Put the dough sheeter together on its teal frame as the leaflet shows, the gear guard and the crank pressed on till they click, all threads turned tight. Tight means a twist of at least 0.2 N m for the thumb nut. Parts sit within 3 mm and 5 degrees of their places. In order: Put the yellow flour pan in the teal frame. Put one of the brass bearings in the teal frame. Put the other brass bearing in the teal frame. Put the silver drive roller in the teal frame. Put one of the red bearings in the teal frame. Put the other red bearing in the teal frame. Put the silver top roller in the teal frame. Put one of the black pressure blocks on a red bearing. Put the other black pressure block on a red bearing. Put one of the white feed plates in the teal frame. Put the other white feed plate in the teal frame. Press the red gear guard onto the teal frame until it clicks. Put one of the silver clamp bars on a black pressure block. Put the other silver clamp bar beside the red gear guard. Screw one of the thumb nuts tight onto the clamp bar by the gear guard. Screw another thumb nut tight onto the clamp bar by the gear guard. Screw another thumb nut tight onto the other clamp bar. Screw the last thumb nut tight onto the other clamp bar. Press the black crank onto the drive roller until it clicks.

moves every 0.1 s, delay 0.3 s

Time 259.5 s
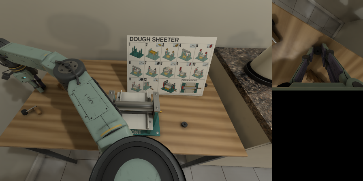C552 R362628354500600500453500588023e446571320 E502552

R546471486499481499500
R547475485498481499500
R548475485499481499500
R549476485499481499500
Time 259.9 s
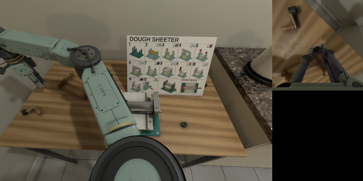C552 R373614351498600501437498578023e462563328 E502552

R549476485499481498500e547482504
R549478485499481498500e545482501
R548479485499481499500e544487499
R549480485498481499500e544490497
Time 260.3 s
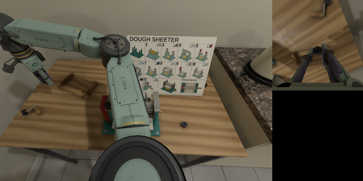C552 R394602344498600501417498556023e484558334 E502552

R550479485499481499500e547482491
R550480484499481499500e545484489
R550481484499481498500e544495490
R550483485499481498500e543498488
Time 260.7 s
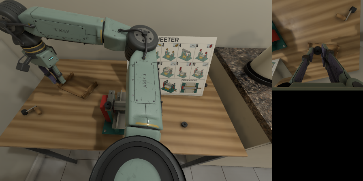C552 R416593337498600501405498530023e505551333 E502552

R551484484499481499500e547491481
R551485484499481499500e547493479
R550486484499481499500e545495476
R549491485498481499500e545496472
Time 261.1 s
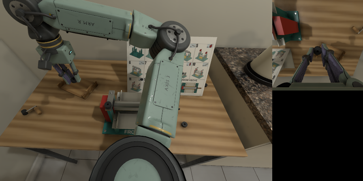C552 R438584330499600501400499502023e525547328 E502552

R547495486499481499500e544494467
R538506488499483499500e536504474
R528516491499487499500e527509481
R516517496499492499500e517503486
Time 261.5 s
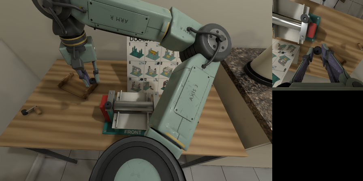C552 R460578323499600501404499473023e546545317 E502552

R507513498e509498491
R502509499500499500500e504499495
R500505500
hold
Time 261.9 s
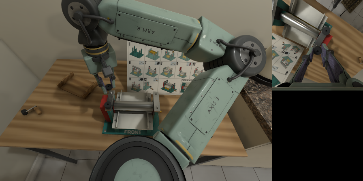C552 R472583319499600500411499454023e559546307 E502552

R500500500
hold
hold
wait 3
R500503501499500500500
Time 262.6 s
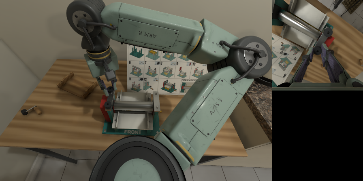C552 R473586319499600500411499454023e560546306 E502552

R501506501498500499500
R501506501
R500505500500504500500
R500504500500523500500
R501501500500544500500
R501502500500553500500e503479484
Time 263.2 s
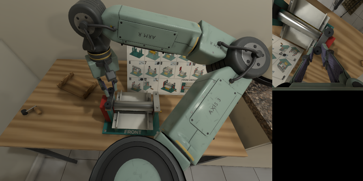C552 R473588320500600498411499454023e560547306 E502552

R501502500500554500500e502488490
R501502500500556499500e501496496
R500502499500556499500e501501500
R500501499500555500500e501502500
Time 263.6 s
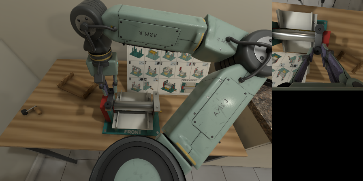C552 R473588320499600498400499506023e561540302 E502552

R500501500500556500500e501499498
R500501500500554499500e500498499
R500502500500555499500e500501501
R500501500500555500500e500502501
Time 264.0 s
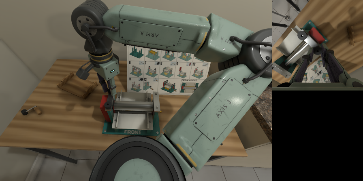C552 R473588319498600499438500579023e562540300 E502552

R500501500500555500500e500499499
R500501500500555500500e499496498
R500501500500556500500e499500501
R500501500500554500500e499505504
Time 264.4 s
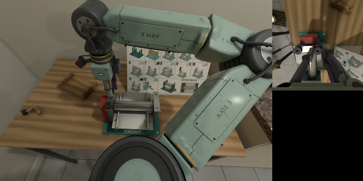C552 R473588319498600500517500599023e562540300 E502552

R500501500500553500500e498504504
R500501501500554500500e498499501
R500501501500555500500e498497500
R500501501500555499500e498500502
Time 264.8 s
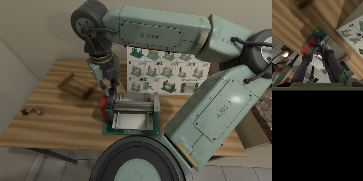C552 R473589319498600501585501553023e562540300 E502552

R500501501500555500500e498501502
R500501501500555500500e499498500
R500501501500554499500e498496500
R500501501500554499500e498487493
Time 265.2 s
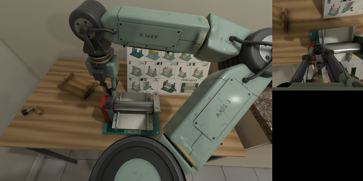C552 R473588319499600501596501474023e561539301 E502552

R501501501500551500500e499490494
R501501501500532500500e500500500
hold
R501501500500502500500
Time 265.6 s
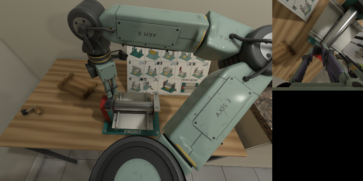C552 R473588319500600500546500411023e560537300 E502552

hold
hold
R501501500500500499510
R501500500500497500506
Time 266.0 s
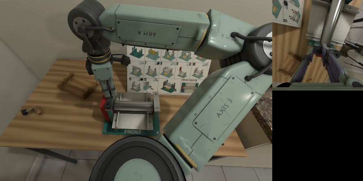C552 R473588319500600500518500402023e561537300 E502552

R500499501499478501500
R500499501499457501500
R500500500500446501500e499533520
R500500500500446500500e498520513
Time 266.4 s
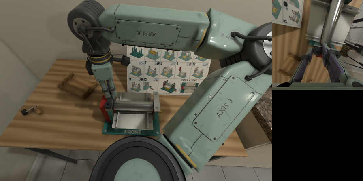C552 R473589319500600500520500402031e561537300 E502552

R500500500500446500500e498504503
R500500500500447500500e499503502
R500500500500445500500e499502502
R500500500500446500500e500499500
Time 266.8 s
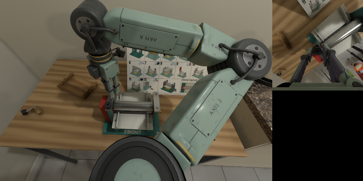C552 R473588319499600500581501441029e561548306 E502552

R500500499500445500500e500500500
R500500499500445500500e499501501
R500500500500446500500e500498499
R500500500500446500500e501497498
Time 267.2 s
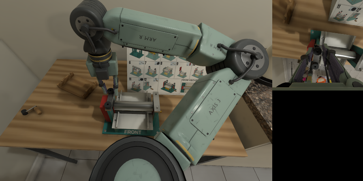C552 R473588319499600500598501519029e560548306 E502552

R500500500500445500500e501499499
R500500500499445500500e500501501
R500500500499446500500e501499499
R500500500500445501500e501499498
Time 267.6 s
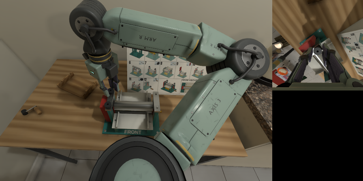C552 R473588319500600500552500585029e560548306 E502552

R500500500500445501500e499504502
R500500501500446500500e500503502
R500500501500446500500e500499500
R500500500500445500500e500500500
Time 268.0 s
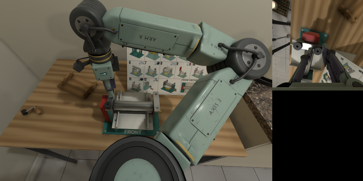C552 R473588319499600500471500596029e561547306 E502552

R500500500500446500500e500500500
R500500500500444500500e500498499
R500500500500445500500e501497498
R500500500500446500500e500500500
